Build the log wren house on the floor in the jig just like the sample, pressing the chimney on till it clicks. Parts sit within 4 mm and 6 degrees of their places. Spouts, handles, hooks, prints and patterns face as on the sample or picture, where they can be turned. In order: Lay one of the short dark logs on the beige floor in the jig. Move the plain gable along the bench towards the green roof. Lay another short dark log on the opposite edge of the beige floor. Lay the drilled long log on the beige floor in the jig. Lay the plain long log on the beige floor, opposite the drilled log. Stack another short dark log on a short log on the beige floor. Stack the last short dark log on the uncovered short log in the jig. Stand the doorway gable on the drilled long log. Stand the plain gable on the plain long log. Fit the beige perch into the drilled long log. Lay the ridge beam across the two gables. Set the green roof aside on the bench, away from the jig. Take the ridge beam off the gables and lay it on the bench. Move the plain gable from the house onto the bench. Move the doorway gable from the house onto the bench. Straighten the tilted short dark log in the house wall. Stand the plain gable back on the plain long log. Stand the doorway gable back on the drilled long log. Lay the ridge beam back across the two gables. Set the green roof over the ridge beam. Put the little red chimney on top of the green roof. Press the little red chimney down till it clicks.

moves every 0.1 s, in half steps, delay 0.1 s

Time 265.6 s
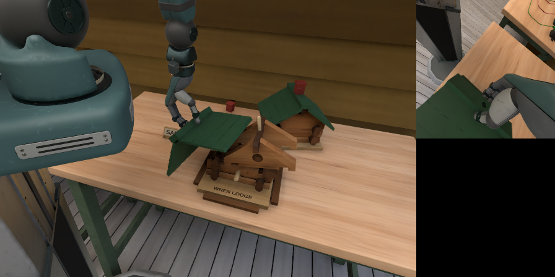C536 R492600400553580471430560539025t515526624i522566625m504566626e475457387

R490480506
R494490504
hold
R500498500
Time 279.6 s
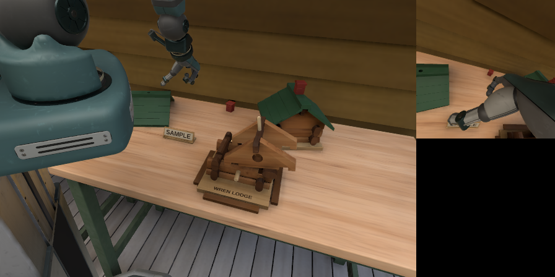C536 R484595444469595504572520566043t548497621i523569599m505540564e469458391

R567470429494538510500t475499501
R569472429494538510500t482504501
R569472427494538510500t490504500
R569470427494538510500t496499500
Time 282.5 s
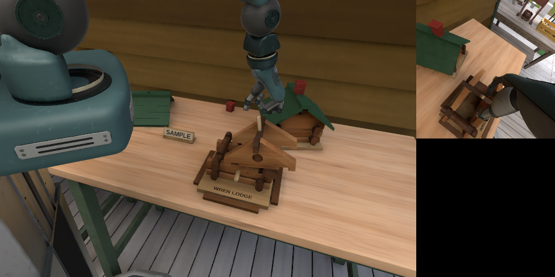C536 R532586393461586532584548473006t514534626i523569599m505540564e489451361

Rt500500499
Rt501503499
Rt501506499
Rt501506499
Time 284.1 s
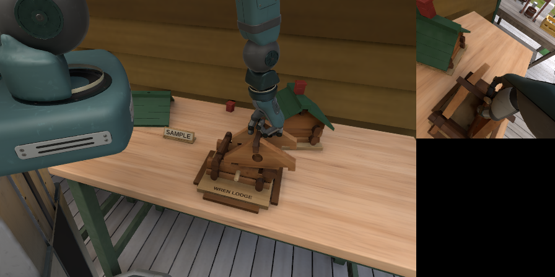C536 R535604392462587532584547474000t516540624i523569599m505540564e502463366

hold
hold
hold
Rt500483501
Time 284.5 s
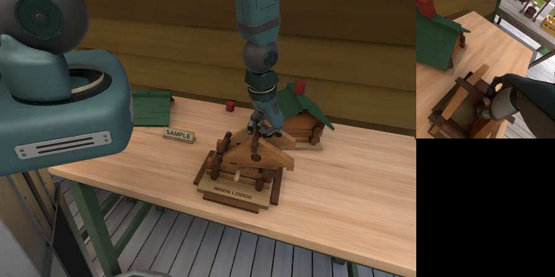C536 R535604392462587532584547474000t516540624i523569599m505540564e502463367

Rt500494501
Rt503518494
Rt502523494
hold
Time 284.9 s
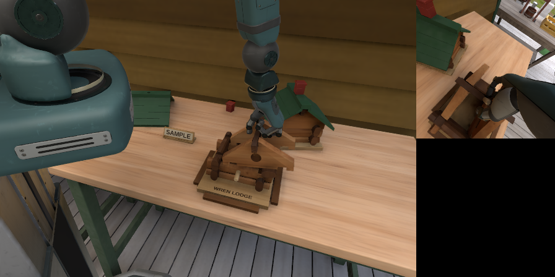C536 R535604392462587532584547474000t517543622i523569599m505540564e502463367

Rt501507497
Rt500500499
Rt499495501
Rt499492502
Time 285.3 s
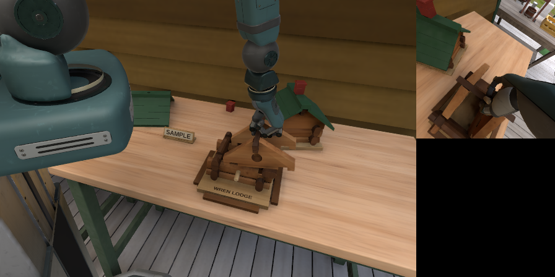C536 R535604392462587532584547474000t517550620i523569599m505541564e502463367

Rt500494501
Rt501506498
Rt502511496
Rt502511496
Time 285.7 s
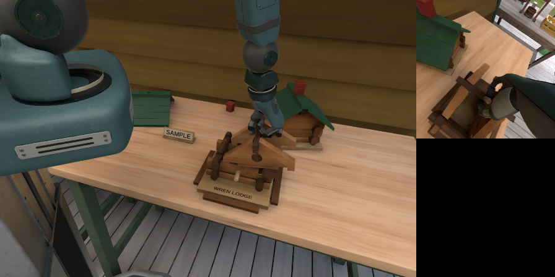C536 R535604392462587532584547474000t517548620i523569599m505541564e502463367

Rt502509496
Rt502508496
hold
hold
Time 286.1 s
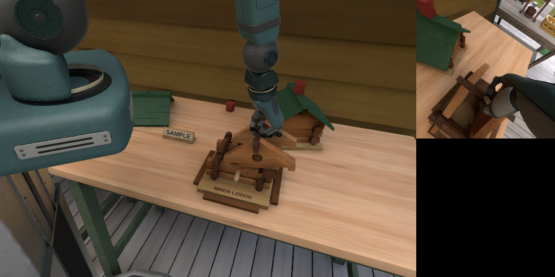C536 R535604392462587532584547474000t518551619i523570599m505541564e502463367

hold
R500498500
R500496500
R500494500
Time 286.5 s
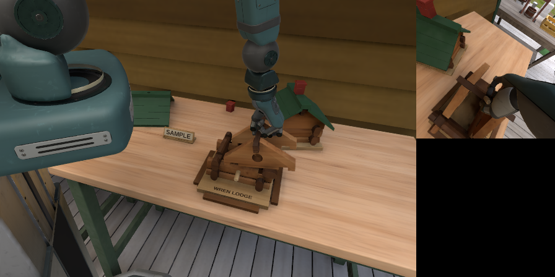C536 R535604392462587532584547474000t518552619i523570599m505541564e502463366

R500492500
R498492500
R498494500
R500496500
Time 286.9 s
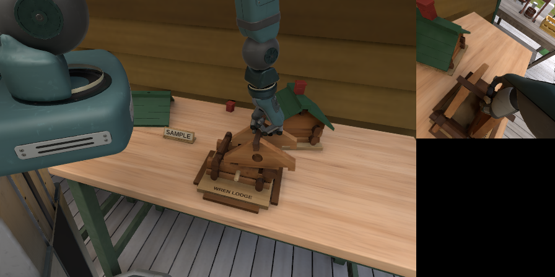C536 R535603392462587532584547474000t518552619i523570599m505541564e501462366

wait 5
R500500500
hold
hold
R500496500
R498490500
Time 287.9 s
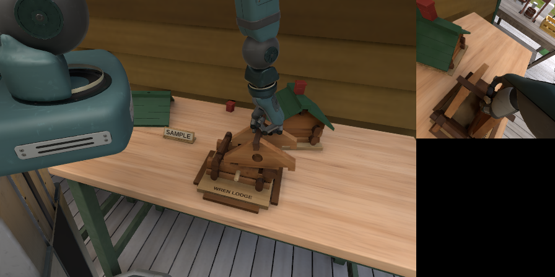C536 R535602392462587532584547474000t518552619i523570599m505541564e501462366

R496484500
R496480502
R498478502
R496478502
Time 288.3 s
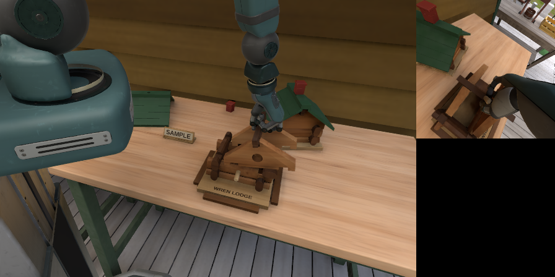C536 R534600392462587532584547474000t518552619i523570599m505541564e499460365

R496482500
R498486500
hold
hold
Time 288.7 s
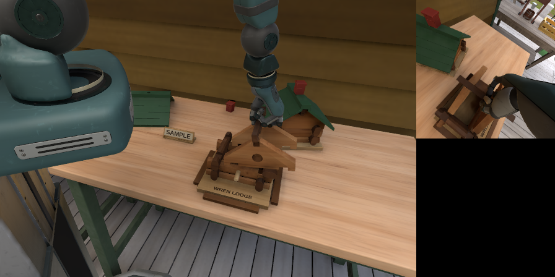C536 R534596393462587532584547474000t518552619i523570599m505541564e496457364

hold
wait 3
R506490498
R514482495500502502500
R533476487500510502500
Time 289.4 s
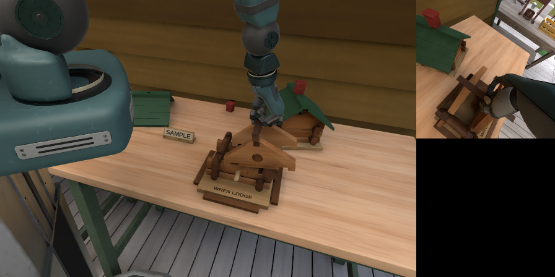C536 R534595393461587532584547474000t518552619i523570599m505541564e496456364

R549478480500518502500
R569486473502526504500
R584496466502534504500
R592502462502538506500
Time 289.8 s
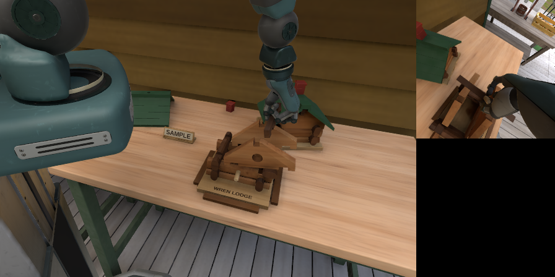C536 R544591389464586536580549464000t518552619i523570599m505541564e497456360

R594504462502538506500
R592506462504538504500
R592506460504540504500
R592506460504540504500
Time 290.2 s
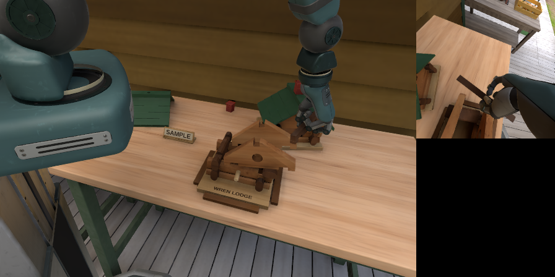C536 R565592381473583548563553443000t518552619i523570599m505541564e507464355

R592508462504538504500
R582522466502534502500
R571538469502530502500
R557560476502524502500
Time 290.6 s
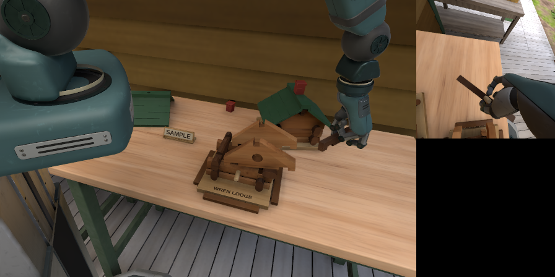C536 R582594375483582555546556431000t518552619i523570599m505541564e514472353

R545578482502518502500
R537592486502514500500
R531594487502512500500
R523598489500510500500
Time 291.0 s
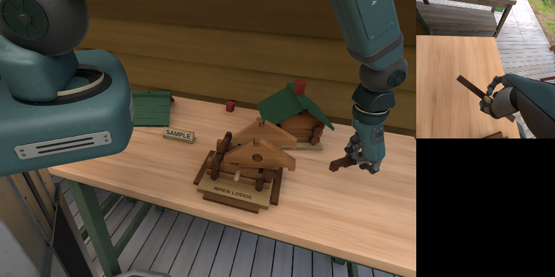C536 R593611371489581558534558426000t518552619i523570599m505541564e525492351

R514598493500508498500
R508594494500504498500
R502582498
R500560498
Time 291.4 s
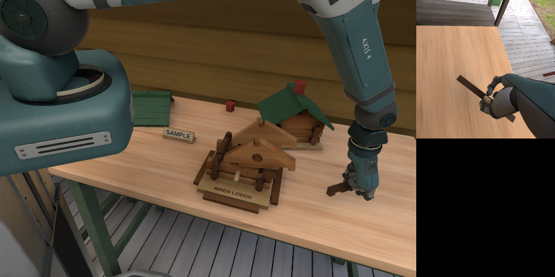C536 R596629369492580559531558425000t518552619i523570599m505541564e529505351

R500540500
R500518500
R500506500
hold
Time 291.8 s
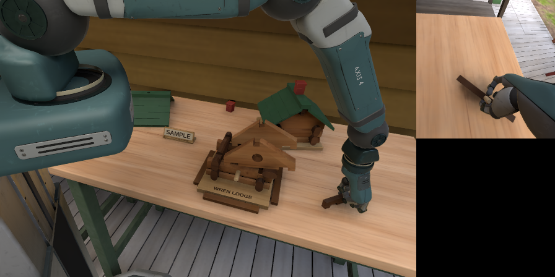C536 R596638369492580559531558425000t518552619i523570599m505541564e530513351

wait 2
R500502500
R500506500
R500510500
R500514500
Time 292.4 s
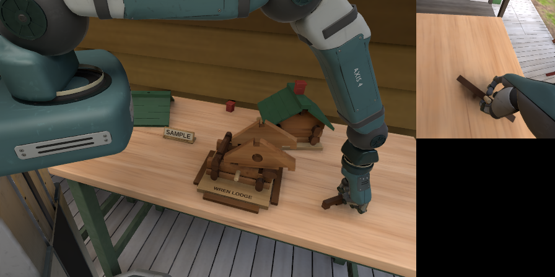C536 R596640369492580559531558425000t518552619i523570599m505541564e531514351

R500512500
R500508500
R500504500
hold
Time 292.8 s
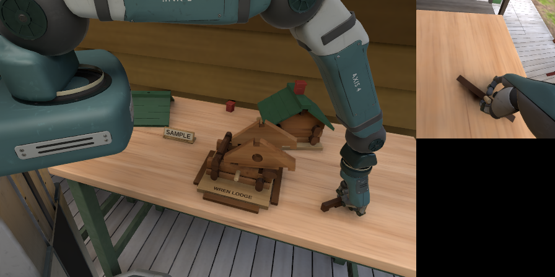C536 R596642369492580559531558425000t518552619i523570599m505541564e531516351

hold
Rt506491504i500499500
Rt509470509
Rt509460508
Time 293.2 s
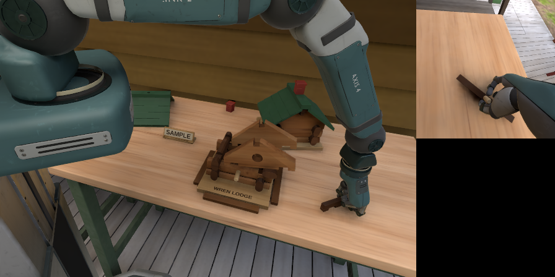C536 R596642369492580559531558425000t521547621i523570599m505541564e531516351

Rt501484504i500501500
Rt495507499
Rt493517498
Rt493513498
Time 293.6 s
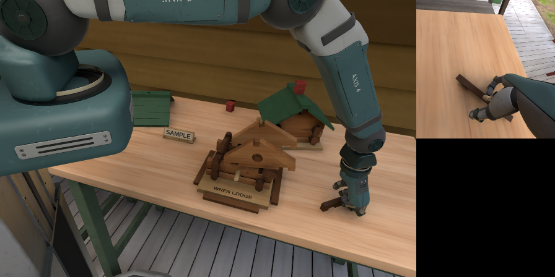C536 R596642369492580559531558425013t523528627i523570599m505541564e531516351

Rt494504499
Rt496501500
Rt498501500
Rt499502499
hold
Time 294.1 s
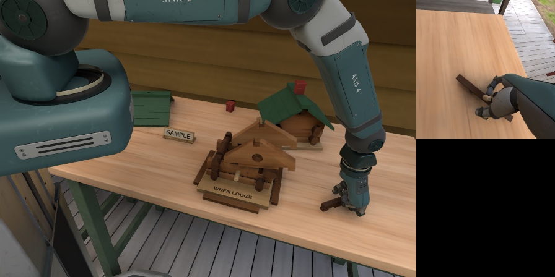C536 R596642369492580559531558425003t515537625i523570599m505541564e531516351

R500498498
R500480496t500501499
R500458496t500502499
R502426496t500503499
R500406498
